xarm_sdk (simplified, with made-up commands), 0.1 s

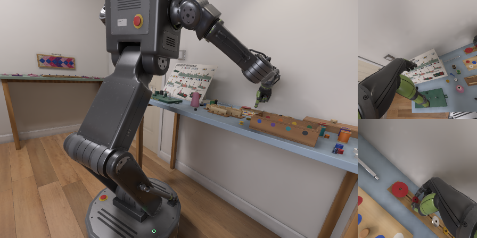R 545 -472 840, 0 13 -99, 100 -1 0, 7, tips 15 31 124, 16 62 125, 7 44 68, -10 41 60, -21 41 55. L 357 -58 1259, 0 0 -100, -100 0 0, 96, tips 15 12 123, 21 -106 124, 4 -106 125, -13 -107 122, -28 -104 102. Base. Camera -575 -528 1005, 85 45 -28, 49 -87 9
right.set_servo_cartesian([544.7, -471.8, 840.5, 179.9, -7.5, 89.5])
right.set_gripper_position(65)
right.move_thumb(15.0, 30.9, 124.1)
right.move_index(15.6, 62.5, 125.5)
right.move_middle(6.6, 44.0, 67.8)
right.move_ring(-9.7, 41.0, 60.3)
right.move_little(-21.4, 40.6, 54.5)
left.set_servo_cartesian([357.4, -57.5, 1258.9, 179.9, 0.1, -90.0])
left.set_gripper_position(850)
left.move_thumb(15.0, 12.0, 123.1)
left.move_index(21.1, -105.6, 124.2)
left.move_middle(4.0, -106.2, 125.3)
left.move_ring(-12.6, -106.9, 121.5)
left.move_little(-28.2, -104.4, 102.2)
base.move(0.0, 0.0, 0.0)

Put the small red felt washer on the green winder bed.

right.set_servo_cartesian([536.0, -439.7, 863.8, 179.9, -7.5, 93.5])
right.set_gripper_position(0)
right.move_thumb(15.8, 36.0, 123.1)
right.move_index(16.1, 58.1, 124.0)
right.move_middle(6.5, 43.9, 68.4)
right.move_ring(-9.9, 40.5, 61.0)
right.move_little(-21.0, 40.5, 54.4)
left.set_servo_cartesian([357.2, -57.4, 1258.9, 179.9, 0.1, -90.0])
base.move(0.0, 0.1, 0.0)
